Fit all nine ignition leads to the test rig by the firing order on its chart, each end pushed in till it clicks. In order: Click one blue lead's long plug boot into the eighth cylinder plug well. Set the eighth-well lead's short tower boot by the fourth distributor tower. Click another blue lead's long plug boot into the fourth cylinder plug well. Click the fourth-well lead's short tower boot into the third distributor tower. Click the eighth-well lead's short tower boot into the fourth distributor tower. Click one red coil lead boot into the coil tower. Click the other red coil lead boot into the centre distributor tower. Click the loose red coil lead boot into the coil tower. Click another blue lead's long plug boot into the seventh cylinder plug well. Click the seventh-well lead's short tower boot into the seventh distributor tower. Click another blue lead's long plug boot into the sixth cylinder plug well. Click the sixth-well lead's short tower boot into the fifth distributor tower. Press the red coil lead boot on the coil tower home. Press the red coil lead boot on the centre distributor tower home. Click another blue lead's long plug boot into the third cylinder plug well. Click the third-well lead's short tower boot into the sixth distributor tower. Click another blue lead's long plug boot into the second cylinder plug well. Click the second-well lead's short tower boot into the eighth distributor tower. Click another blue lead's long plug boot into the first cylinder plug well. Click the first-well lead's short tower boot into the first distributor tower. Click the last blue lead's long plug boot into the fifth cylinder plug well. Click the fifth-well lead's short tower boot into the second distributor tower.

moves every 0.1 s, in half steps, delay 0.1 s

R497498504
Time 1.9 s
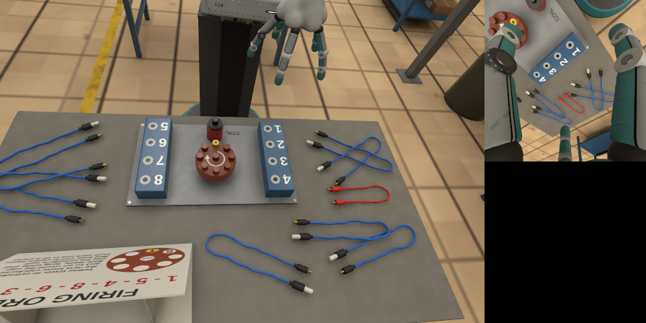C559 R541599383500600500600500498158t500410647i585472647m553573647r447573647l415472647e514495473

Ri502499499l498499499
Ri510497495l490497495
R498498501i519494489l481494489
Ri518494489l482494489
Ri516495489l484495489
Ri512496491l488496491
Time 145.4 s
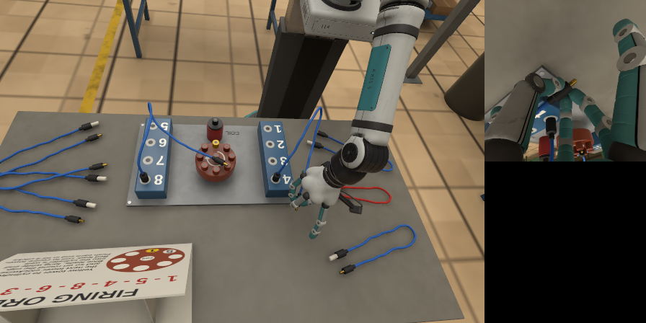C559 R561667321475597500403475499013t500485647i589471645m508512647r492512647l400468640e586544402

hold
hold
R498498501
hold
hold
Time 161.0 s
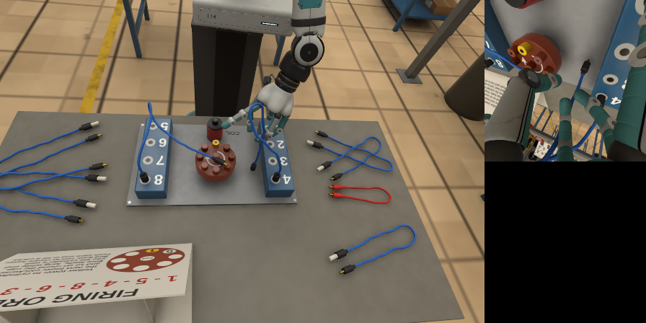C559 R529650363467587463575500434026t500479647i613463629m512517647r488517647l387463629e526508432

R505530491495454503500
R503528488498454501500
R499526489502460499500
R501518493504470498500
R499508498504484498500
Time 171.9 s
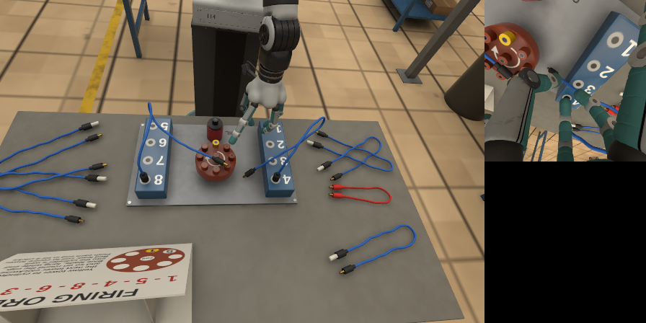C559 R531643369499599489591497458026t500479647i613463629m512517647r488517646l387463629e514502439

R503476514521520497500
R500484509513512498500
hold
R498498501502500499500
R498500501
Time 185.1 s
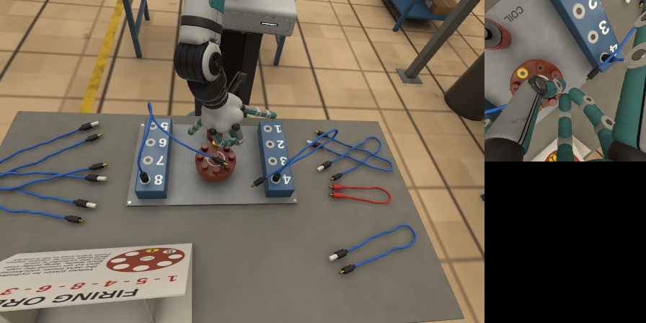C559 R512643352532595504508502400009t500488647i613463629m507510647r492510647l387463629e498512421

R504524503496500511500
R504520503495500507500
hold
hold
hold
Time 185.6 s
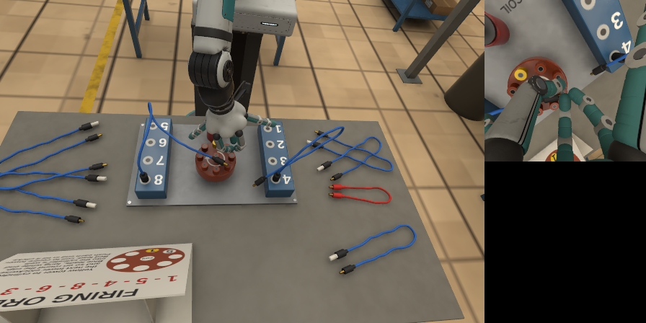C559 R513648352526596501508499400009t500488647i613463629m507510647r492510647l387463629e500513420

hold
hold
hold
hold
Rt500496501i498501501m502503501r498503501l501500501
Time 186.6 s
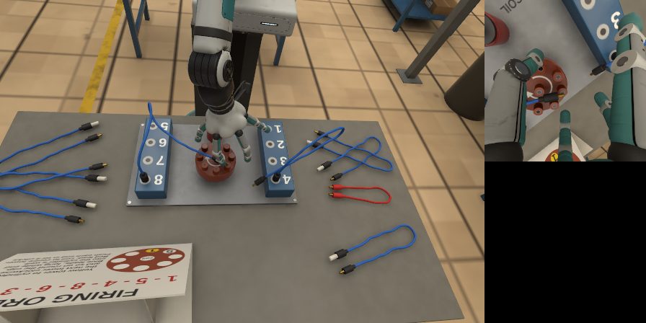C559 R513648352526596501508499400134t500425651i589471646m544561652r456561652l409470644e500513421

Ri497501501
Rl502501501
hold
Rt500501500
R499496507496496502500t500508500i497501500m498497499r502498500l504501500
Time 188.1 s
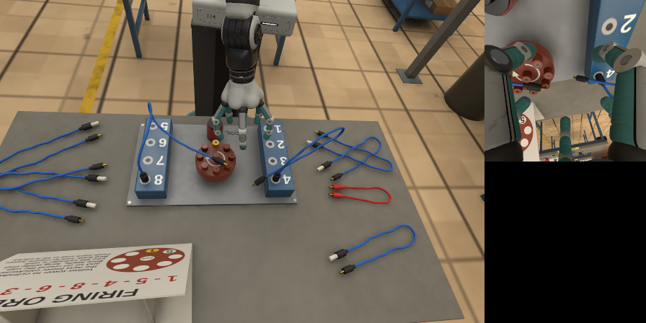C559 R520644362512594468562468428109t500434647i557482647m536550647r464549647l443482647e507501439

R512498512483474515500t500508500i489503500m494491500r506491500l511503500
R508498507488482512500t500509500i489503500m493491500r507491500l511504500
R505500506490484512500t500508500i489504500m493491500r507491500l511504500
R505500506491486509500t500509500i489504500m493491500r507491500l511504500
R504498503495492504500t500509500i489504500m493490500r507490500l511504500
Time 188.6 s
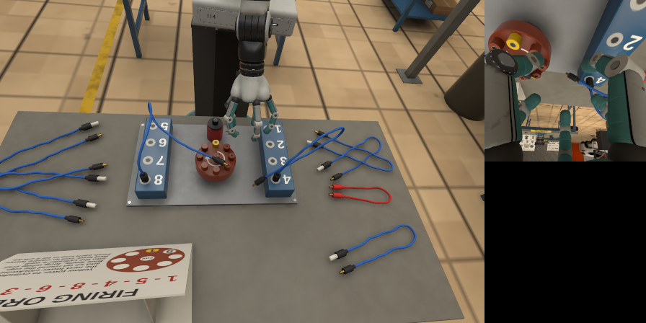C559 R523644364508591459578469446079t500447647i541487647m526536647r474536647l459487647e509500442

R501498502499496503500t500510500i489504500m493490500r507490500l511504500
Rt500511499i489504499m493490499r507490499l512504499
R499498503t500511499i494502499m496494499r504495499l506502499
Rt500511500i494501500m496495500r504495500l505501500
Rt500511500m498496500
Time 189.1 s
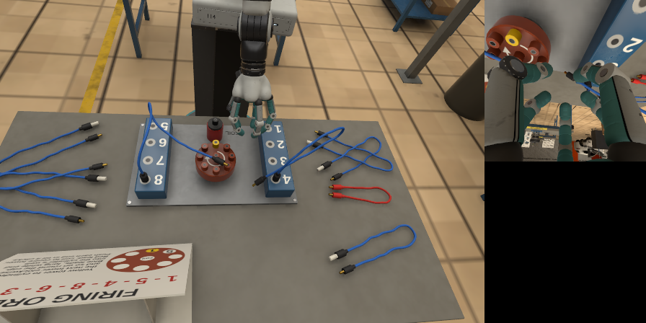C559 R524644364508591458579469448049t500464646i528491647m518525647r482524647l472491646e509500442

Rt500501500i498501499m498498499r501498499l502501499
Rt500503498i492503497m495493497r505493497l508503497
R498498501500500500500t500502500i500501500m499499500r500499500l501500500
R504500500495492504500i501500501l499499501
R510504497489482510500t500503501i503499501
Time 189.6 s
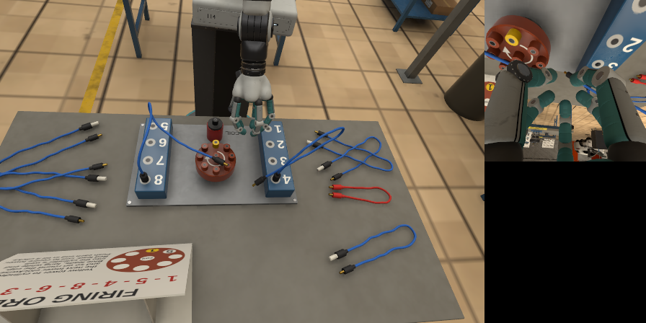C559 R524644363508590457581470450038t500470646i524493646m515520646r485520646l476492646e510500442

R518508496485474514500t500501500i499500500m500500499r501500500l500501500
R522510494481470520500t500503499i494501498m497495498r504495498l505502498
R526510494479466526500t500502500i501499500m501501500r500501500l499500500
R528510493479464530500
R530512492476462534500
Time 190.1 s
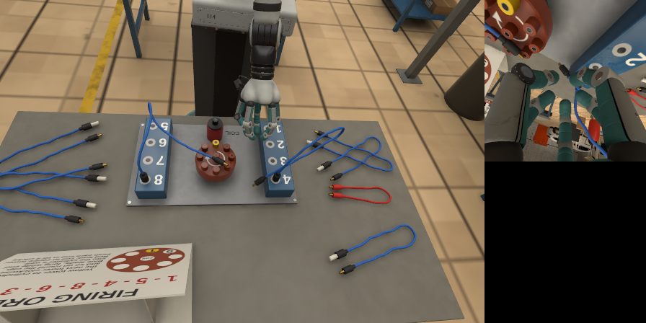C559 R531647361504583444597483481035t500473646i524492646m515520646r485520646l476492646e515503437

R530514492476460538500
R531514491476462543500
R532512489477462545500
R530512490478464546500
R529512490479468548500
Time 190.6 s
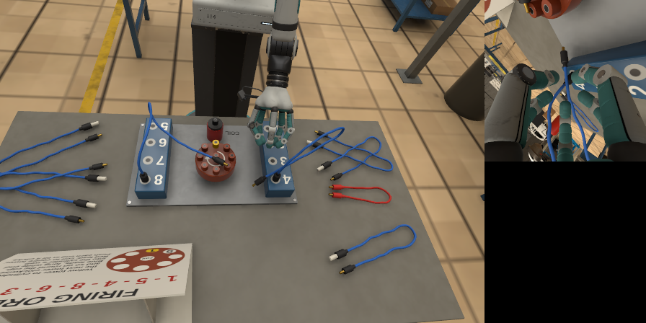C559 R539650357496569428596523517037t500473646i526491646m516522646r484522646l475492646e528510429

R528512493481472547500
R526512494482476545500
R522510494484478539500
R518508496485482534500
R510504497491490522500
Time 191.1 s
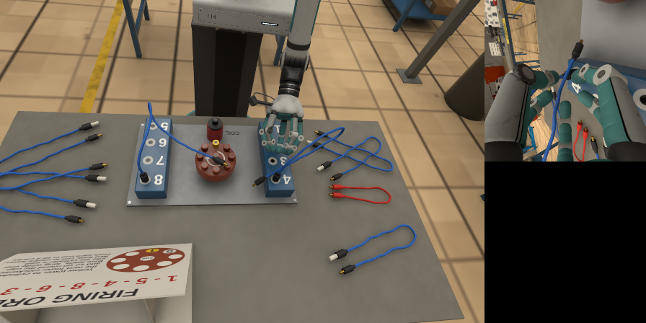C559 R546653354489553416573562530038t500473646i526491646m516522646r484522646l475492646e541520424

hold
R498498501
hold
hold
R506498495
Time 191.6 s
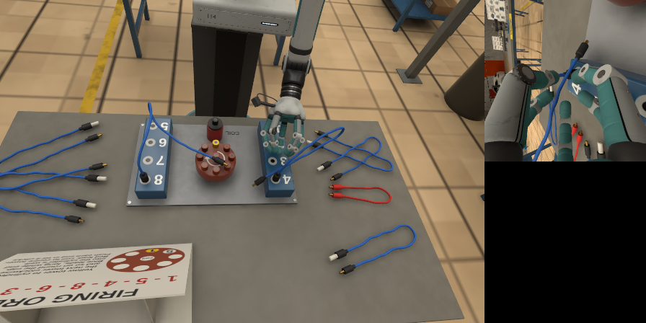C559 R547654354488552415570565530038t500473646i526491646m516522646r484522646l475492646e542521424

R516500488
R523502482
R524502481
R522500480
R522500480
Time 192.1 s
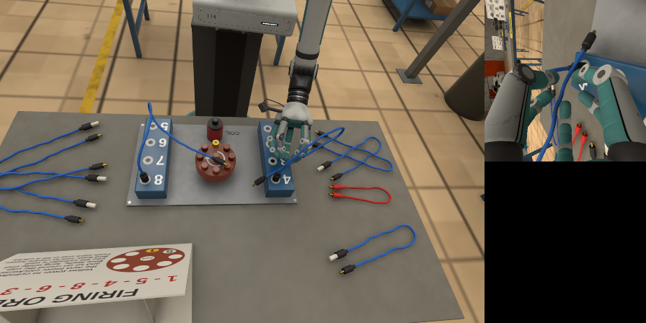C559 R553654349488552415570565530038t500473646i526491646m516522646r484522646l475492646e544524423

R514500488
R505498497
hold
hold
R496496502503510505500
R498496501505520511500t500504500i497501500m498498500r502497500l503501500
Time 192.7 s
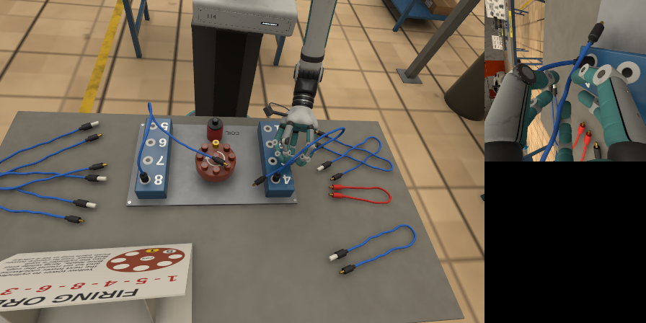C559 R555655347487552416570565529038t500473646i526491646m516522646r484522646l475492646e546524423

R501496502506522513500i496502500m498497500r503496500l504501500
R498498501508520512500t500505500i496502500m498497500
R496498502506514508500t500505500i496502500m498497500r503496500l504501500
Rt500504500i496501500m497497500r503496500l504501500
Rt500505500i495501500m497497500r503496500l504501500
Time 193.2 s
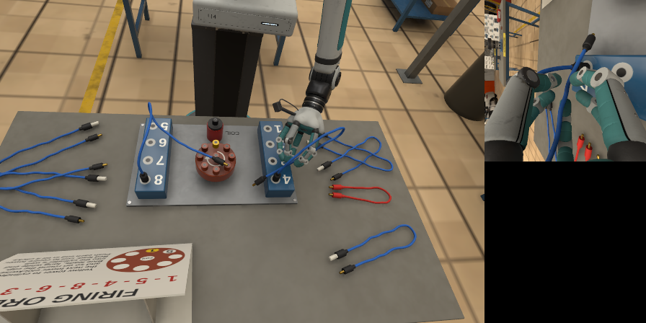C559 R554654347469554422568570522028t500479646i522493646m514519646r487518647l478493646e549526424

Rt500505500i495501500m497496500r503496500l504501500
Rt500505500i495502500m498496500r503496500l504501500
R497496504t500505500i495502500m498496500r503495500l504502500
R492488511t500505500i495502500m497496500r503495500l504502500
R486480516t500505500i495502500m497496500r503495500l505502500
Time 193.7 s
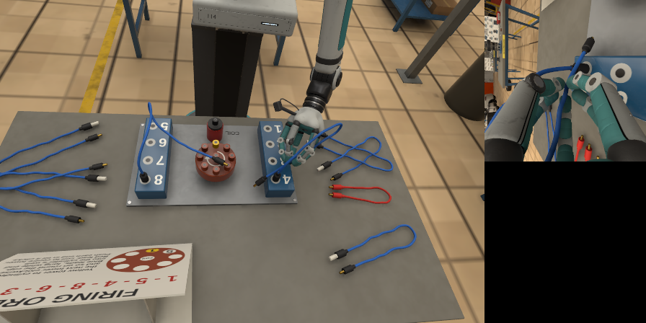C559 R554654347468554422567571522013t500487647i514495647m510513647r492511647l485495647e548525425

R483476520t500505500i495502500m497496500r504495500l505501500
R481474520t500505500i494502499m497496500r504494501l505501500
R480474519t500506499i492502500m496495499r505493500l506502499
R482478518t500508498i491502501m496494499r506492498l507502499
R488486512t500510499i490503499m495493501r505494498l509503501
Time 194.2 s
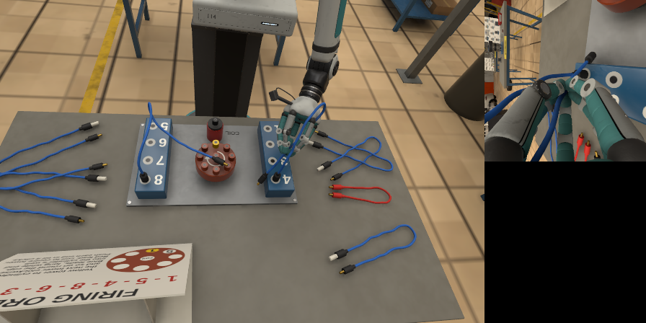C559 R550648352468554422568570522005t500490649i510497650m507510648r494508651l488496648e544518429

Ri494502498m495492500r504495497l510503500
Rt500504496i496501496m494491497l511503497
Rt500508496i492502497r506490496
Rt500514493i486504493m492488493r510486493l515505492
Rt500518492i480506490m489484490r512482490l519507489
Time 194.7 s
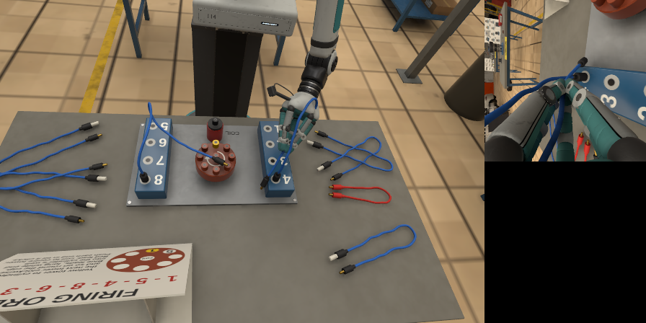C559 R549647353468554422568570522004t500491651i509497652m506508651r494509652l490496652e544518430

Rt500519491i479506489m488483488r513481488l521507488
Rm488483489
hold
hold
hold
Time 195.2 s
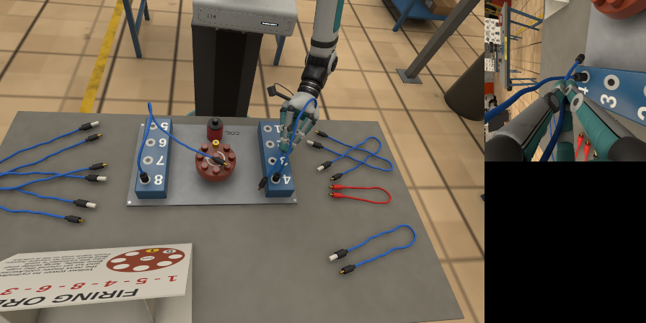C559 R549647353468554422567571522004t500492651i508499651m505509651r494509652l490497652e544518430

hold
hold
R494484501502496490500
R489470501507494479500
R484462503509494473500
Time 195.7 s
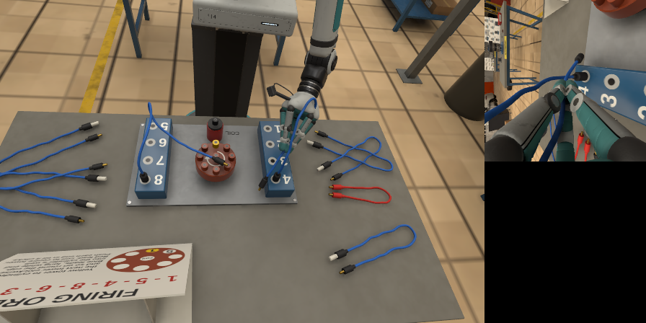C559 R549645353472557423571567524004t500492651i508499651m505509651r494509652l490497652e539513432

R481462503511494472500
R480460501514492469500
R477456502515492468500
R472456502516494470500
R471458501517494472500
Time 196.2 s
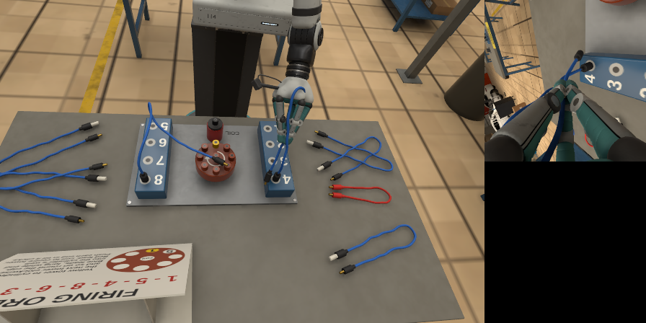C559 R544635353495571430584541536004t500492651i508499651m505509651r494509652l490497652e521501443

R469458500519494475500
R464458500521494479500
R460456500521494483500
R457454499520494486500
R455452500521494492500
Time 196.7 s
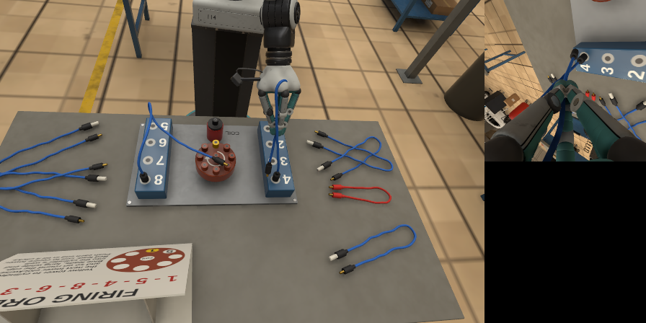C559 R536628353515584447587514547004t500493651i508499651m505509652r494510652l490497652e509497451

R451450500521496497500
R445450498521496501500
R446448495520496504500
R447448492517498507500
R448448490516500510500
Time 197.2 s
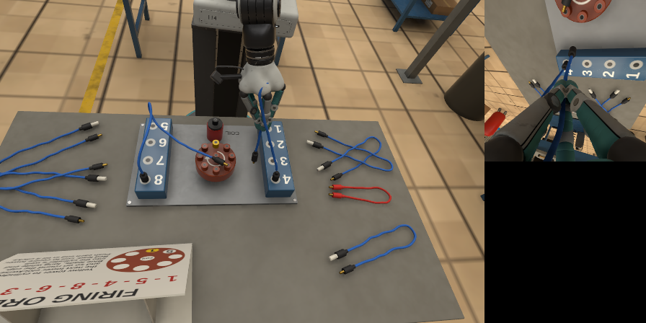C559 R526625354517596476584499555004t500492651i508499651m505509652r494510652l490497652e506498446

R450450489513500509500
R454452487509502509500
R458456487504504507500
R464458486500504504500
R474460488492504497500
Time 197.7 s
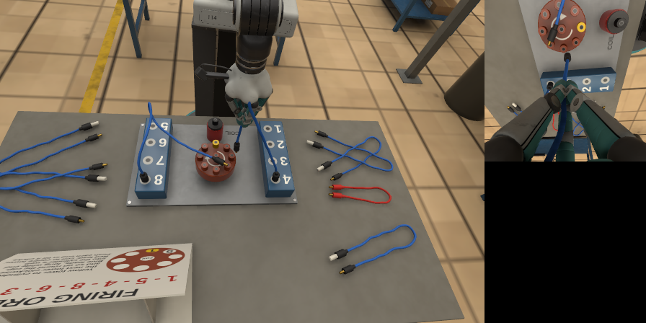C559 R514622353501600500582499557004t500492651i508499651m505510652r493509652l490497652e506501439

hold
R505504497493504495500
hold
hold
hold
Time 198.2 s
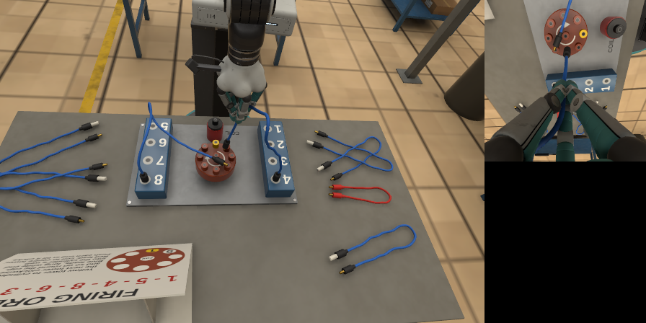C559 R513618352503600496584499555004t500492651i508499651m505510652r493509652l490497652e505500440

hold
hold
hold
R497506504500498491500
R495514507497498481500
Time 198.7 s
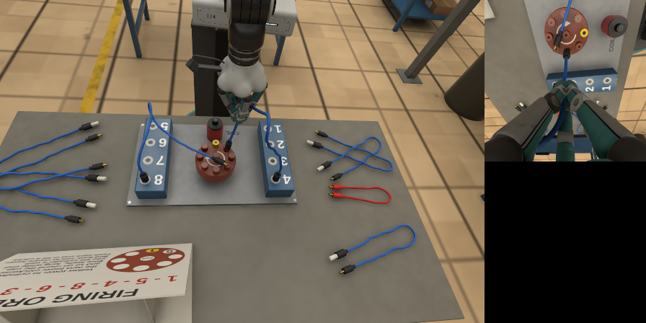C559 R513618352504600496583499555004t500492651i508499651m505510652r493509652l490497652e505500440

R493516508496500478500
R495512507495500480500
R495506504497500488500
R497500504
hold
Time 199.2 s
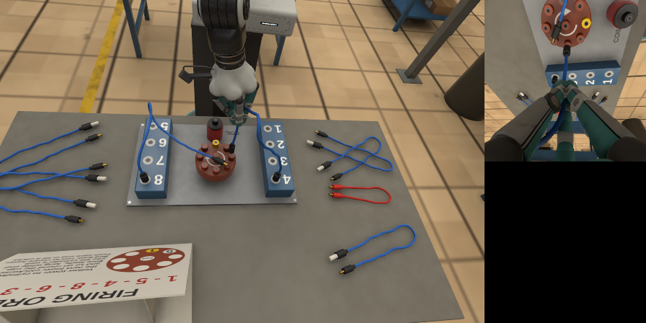C559 R512622353519598493582488556004t500492651i508499651m505510652r493509652l490497652e502500440

hold
hold
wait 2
R499498503
hold
R497498504
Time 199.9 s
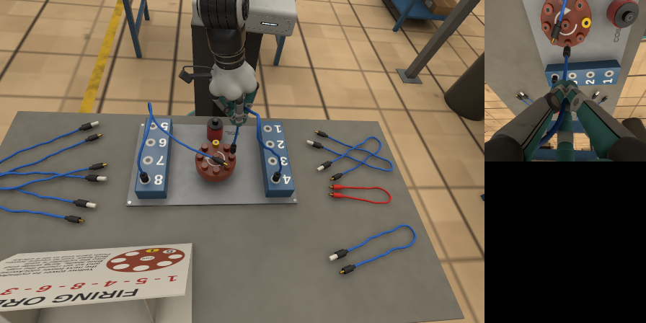C559 R512622353519598493582488556004t500492651i508499651m505510652r493509652l490497652e502500440

hold
hold
hold
R498502501
R498508501
R498508501
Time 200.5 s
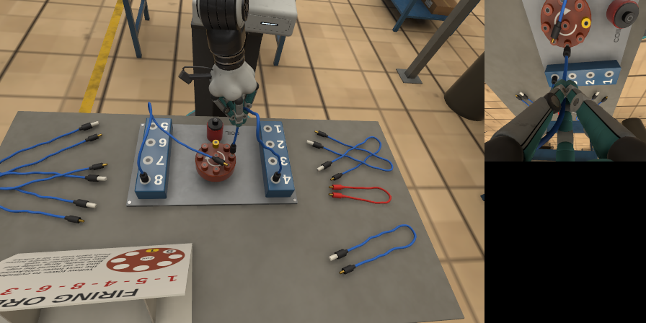C559 R512623353519598493582488556004t500492651i508499651m505510652r493509652l490497652e502501439

R497508504
R497508504
R499506503
hold
hold
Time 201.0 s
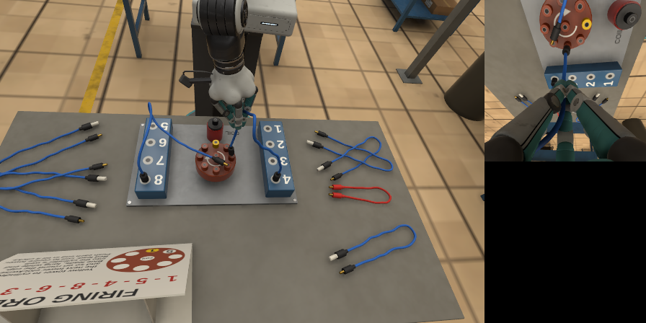C559 R512625353519598493582488556004t500493651i508499651m505510652r493509652l490497652e502501438

hold
R496500502502500499500t500516492i482504491m490483490r513482489l519506490
Rt500507496i491501495m495490493r507490493l511503493
Rt500498496i504497498m501498494r501499495l498499497
R499498503t500494497i508495498m505504497r498502495l495498497
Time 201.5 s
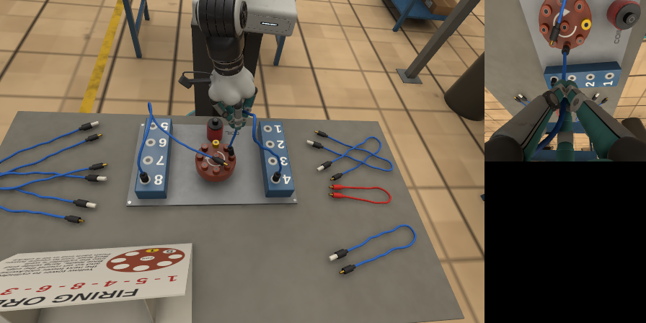C559 R512625353519598494582487556005t500492650i508499651m505510650r493510652l489497651e502502438

Rt500490498i510494497m504501495r499502493l497499494
Rt500493497i507496494
Rt500498498i502499497m501500499r499501496l500500498
Rt500502499i500500499m500500501r500501500
Ri498501502r500500502l500500501
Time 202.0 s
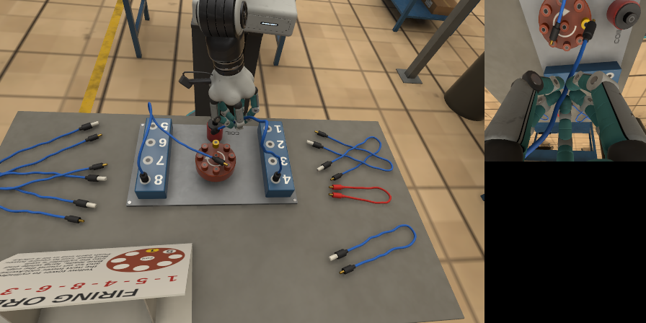C559 R512625353519598494582487556013t500485646i515495645m509511646r492511644l487496646e502501438

Rt500502501
hold
Rl501500500
R498510501
R498528501l502501500
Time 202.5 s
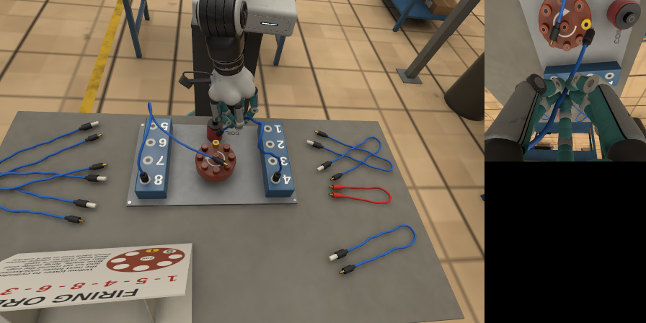C559 R512626353519598494582487556011t500487647i514496647m508511647r492511646l486495647e502502437

R499544498l501500500
R499550498
R499544498
R498536501
R499530503
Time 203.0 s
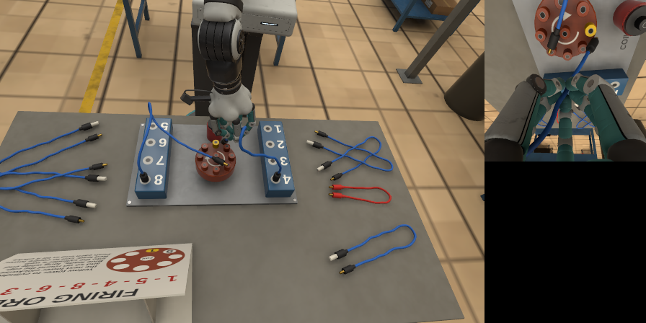C559 R512639352519598494582487556011t500487647i513496647m508511647r492511646l487495647e502506429

R499528503
R498528501
R498528501
R497526504
R499526503
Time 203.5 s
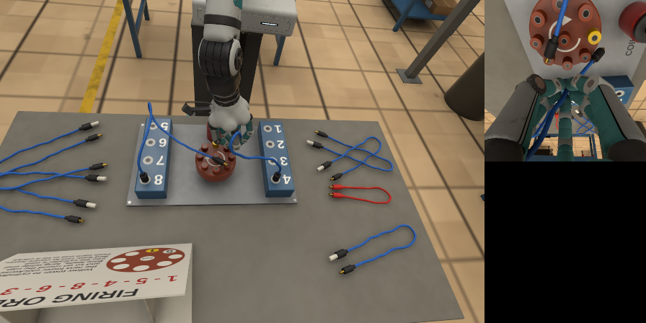C559 R512647352519598494582487556011t500487647i513496647m508511647r492511646l487495647e502510424

R499520503
R498508501
hold
hold
Rt500502500i498501500m499499500r501499500l502501500
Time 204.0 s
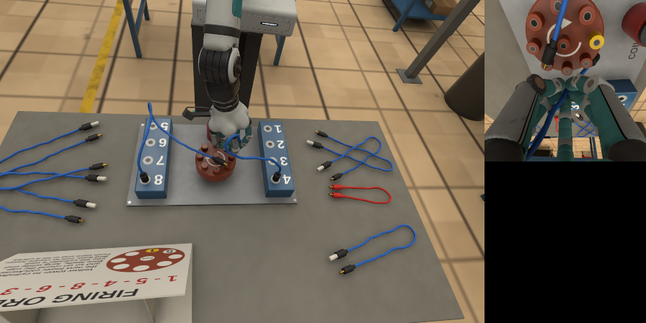C559 R513650352519598494582487556011t500487647i513496647m508511647r492511646l487495647e502511422

Rt500505500i495502500m497496500r503496500l505502500
Rt500506500i495502500l505502500
Rt500506500i494502500m496495500r503496500l506502500
Rt500507499i491502501m495493501r504494500l509503501
Rt500509499i490503500m494492500r505492501l510503500
